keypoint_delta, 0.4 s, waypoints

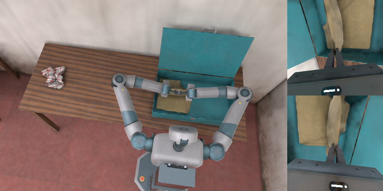R 378 1620 802, 8 86 50, 15 -50 85, 7. L 188 1621 832, 8 87 49, -14 50 -86, 8. Base. Camera 2601, 1 91 42, 100 -1 0

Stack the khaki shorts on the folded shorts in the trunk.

R488589415501498503499502495 L488589415500497503499502496 B500500500
